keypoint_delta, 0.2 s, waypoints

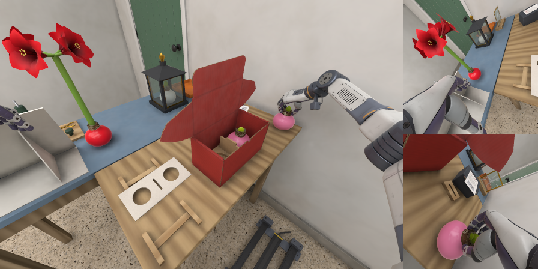R 415 402 651, 22 93 30, -81 0 59, 32, tips 15 23 124, 21 70 125, 4 70 125, -13 64 122, -28 66 109. L -434 234 251, 0 100 0, 6 0 -100, 96, tips 15 12 123, 21 -106 124, 4 -106 125, -13 -107 122, -28 -104 102. Base. Head -4 40. Camera 1296, 0 64 77, 100 0 0

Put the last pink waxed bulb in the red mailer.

R500500500487500510513500491t502517496i500490498m500494498r500500500l500501500 L500500500 B500500500 E500499
